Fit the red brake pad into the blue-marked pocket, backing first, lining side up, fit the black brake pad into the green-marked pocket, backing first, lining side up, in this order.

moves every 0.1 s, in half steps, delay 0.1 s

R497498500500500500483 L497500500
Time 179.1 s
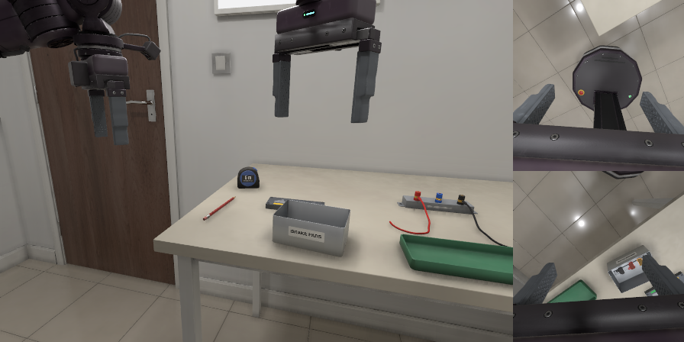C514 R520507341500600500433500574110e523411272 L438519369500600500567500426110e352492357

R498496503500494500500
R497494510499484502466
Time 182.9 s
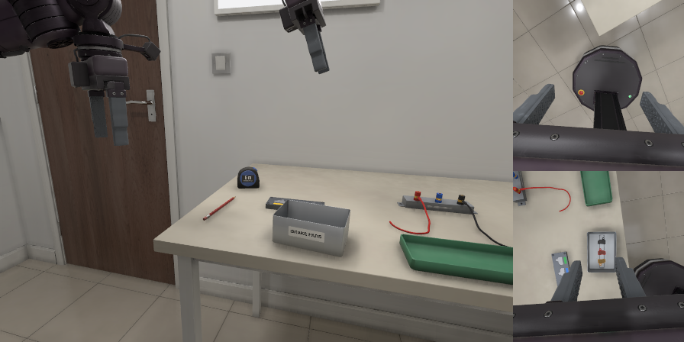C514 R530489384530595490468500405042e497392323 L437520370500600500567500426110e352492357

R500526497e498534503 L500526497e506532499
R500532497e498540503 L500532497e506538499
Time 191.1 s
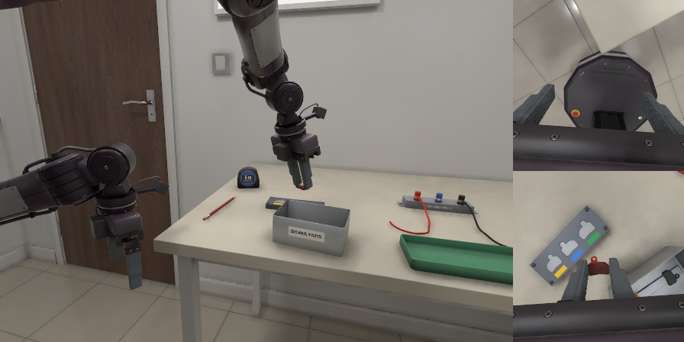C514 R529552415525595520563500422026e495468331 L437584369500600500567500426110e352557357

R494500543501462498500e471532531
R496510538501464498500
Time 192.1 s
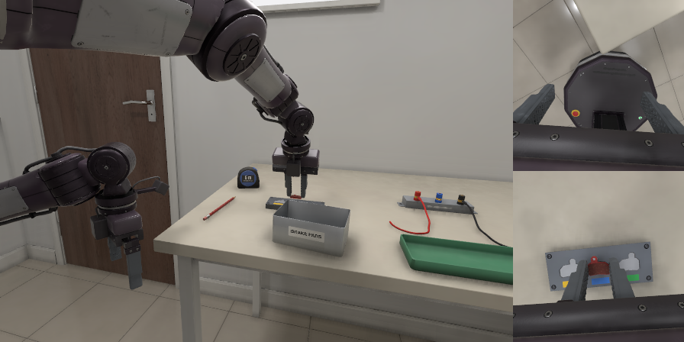C514 R528564428508595531597500474026e489482337 L437584370500600500567500426110e352557357

hold
R498498496
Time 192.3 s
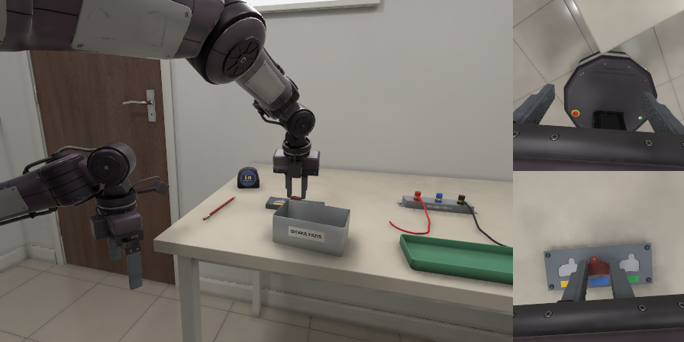C514 R527564428508595531597500475026e489482337 L437584370500600500567500426110e352557357

hold
hold
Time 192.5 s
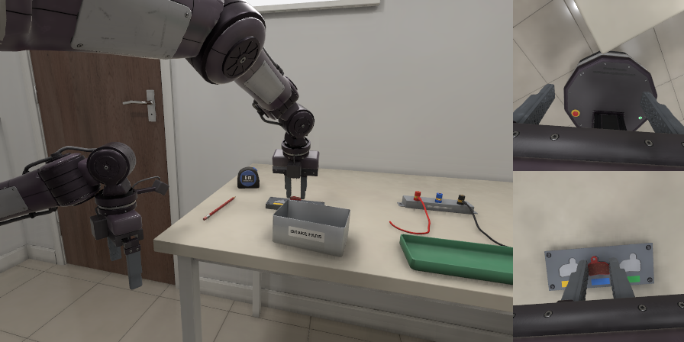C514 R527564428508595531597500475026e489482337 L437584370500600500567500426110e352557357

R499504494
R499508492
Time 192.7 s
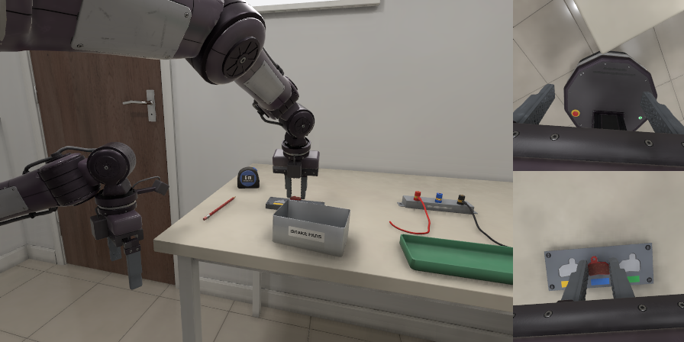C514 R527565428508595531597500475026e489482337 L437584370500600500567500426110e352557357

R499508492
R498506496
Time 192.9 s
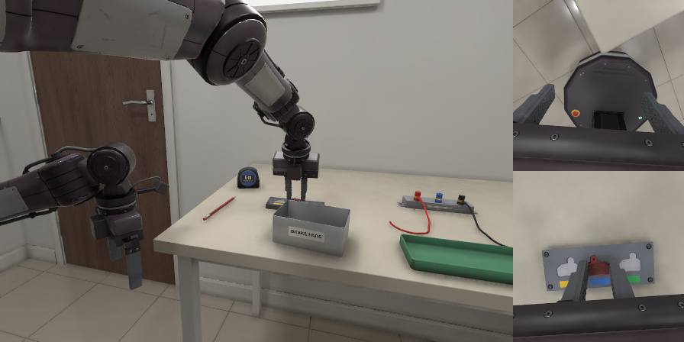C514 R527566428508595531597500475026e489482337 L437584370500600500567500426110e352557357

R498504496
R498502496
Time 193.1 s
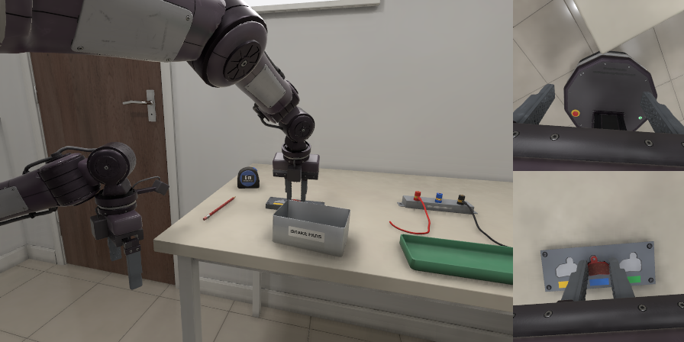C514 R527567428508595531597500475026e489483337 L437584370500600500567500426110e352557357

R498502496
R498504496
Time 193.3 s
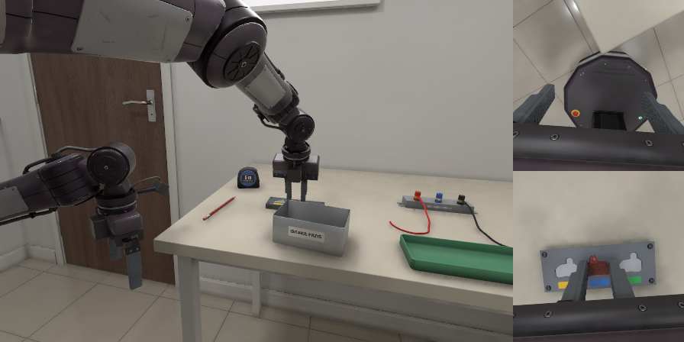C514 R527567428508595531597500475026e489483337 L437584370500600500567500426110e352557357

R498504496
R499504494
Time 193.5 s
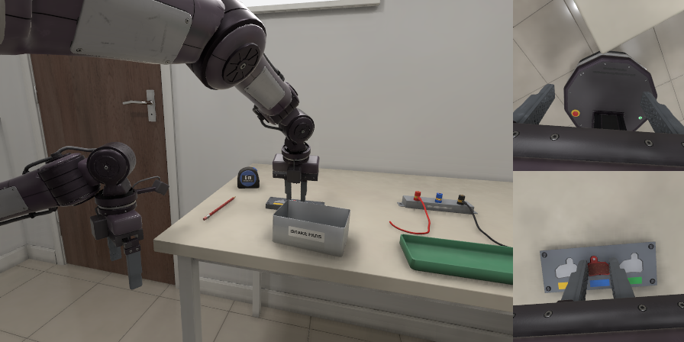C514 R527567428508595531597500475026e489484337 L437584370500600500567500426110e352557357

L501500498
hold
hold
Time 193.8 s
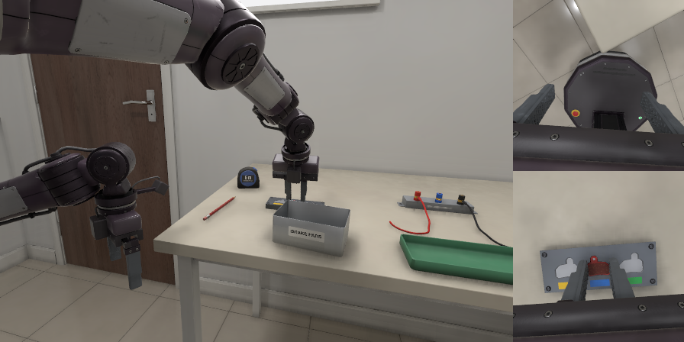C514 R527567428508595531597500475026e489484337 L437584370500600500567500426110e352557357

hold
R501500496500502500510
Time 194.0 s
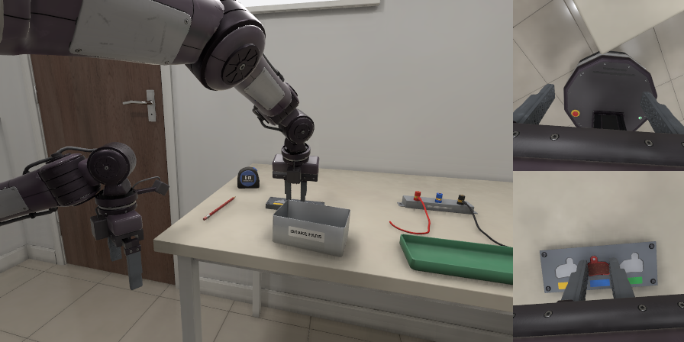C514 R527568428508595531597500475026e489484337 L437584370500600500567500426110e352557357

R501498496500502500508
hold
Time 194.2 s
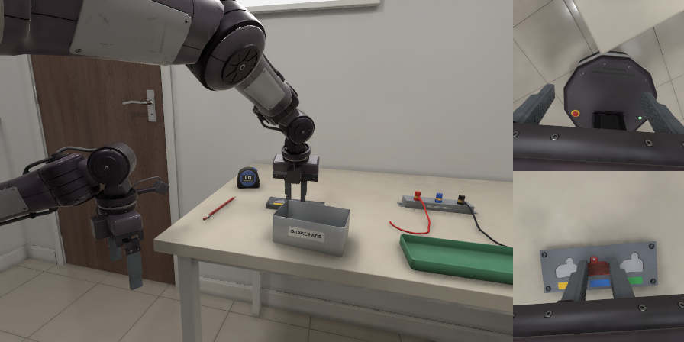C514 R527568428508595531597500475026e488484337 L437584370500600500567500426110e352557357

R500498497501500498500
R498498496
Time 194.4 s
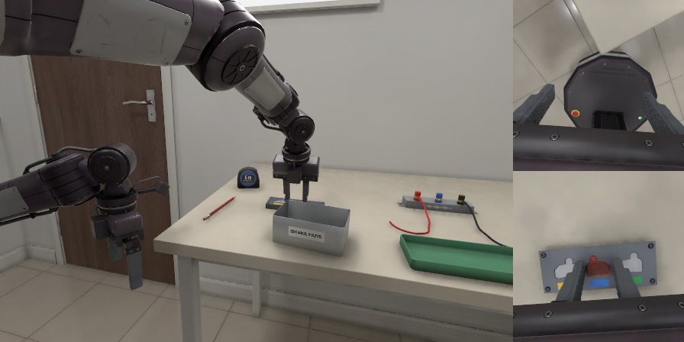C514 R528568428508595531597500474036e489484337 L437584370500600500567500426110e352557357

hold
hold
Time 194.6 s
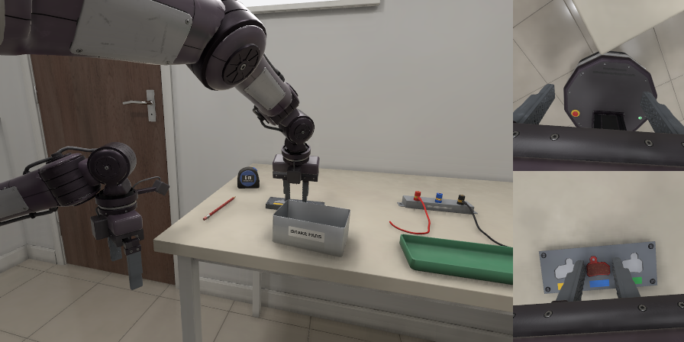C514 R528568428509595531597500474034e489484337 L437584370500600500567500426110e352557357

hold
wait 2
R497498495
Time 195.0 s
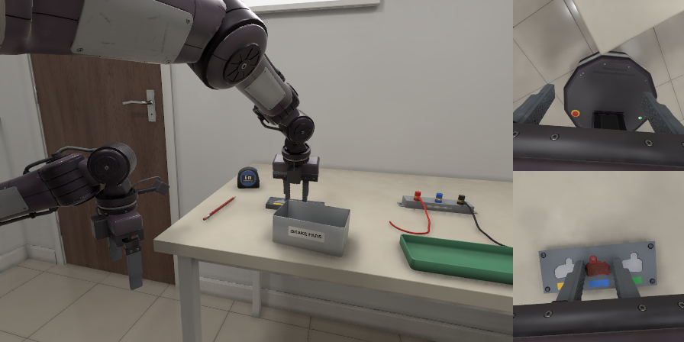C514 R528568428509595531597500474034e489484337 L437584370500600500567500426110e352557357

hold
hold
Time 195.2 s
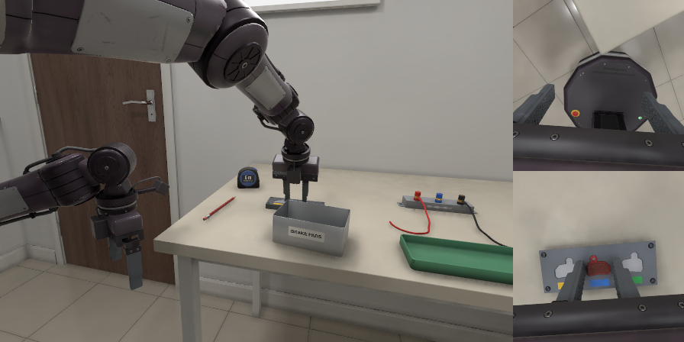C514 R527568428509595531597500474034e489483337 L437584370500600500567500426110e352557357

hold
R499482494
R499462494500502500508
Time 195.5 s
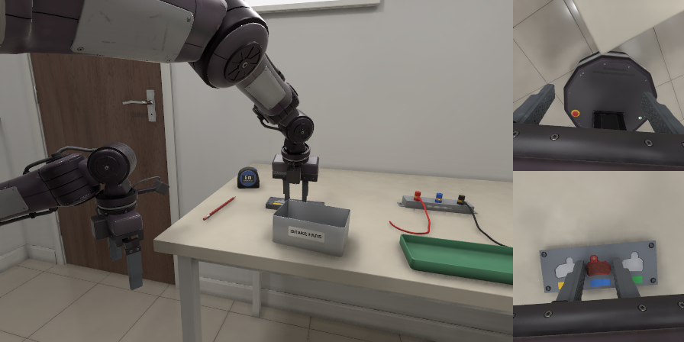C514 R527567427508595531597500474034e490482336 L437584370500600500567500426110e352557357

R502440494500510500500e497476500
R500430490500522500500e501470498
